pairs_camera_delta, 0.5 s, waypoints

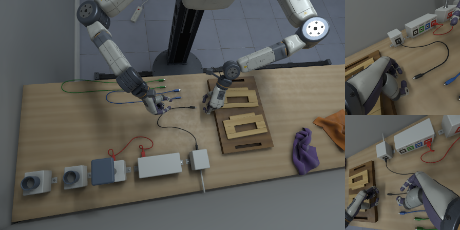R -15 -48 823, 74 -13 66, -17 91 37, 8, tips 15 30 124, 15 63 125, 7 44 74, -10 40 66, -22 39 59. L 155 -46 952, -46 27 85, -1 -95 30, 11, tips 17 -28 106, 17 -65 108, 7 -43 74, -10 -40 66, -21 -39 60. Base. Camera 907, 13 -29 -95

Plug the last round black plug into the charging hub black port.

R: grip=+1 thumb thumb_x=+0 thumb_y=+1 thumb_z=+0 index index_x=+0 index_y=+0 index_z=+0 middle middle_x=+0 middle_y=+0 middle_z=+0 ring ring_x=+0 ring_y=+0 ring_z=+0 little little_x=+0 little_y=+0 little_z=-1 | L: position x=-53 y=+10 z=+34 rotation rx=+0.5 ry=+0.1 rz=+0.5 grip=-1 thumb thumb_x=+0 thumb_y=+0 thumb_z=+0 index index_x=+0 index_y=+0 index_z=+0 middle middle_x=+0 middle_y=+0 middle_z=+0 ring ring_x=+0 ring_y=-1 ring_z=+0 little little_x=+0 little_y=+0 little_z=+0
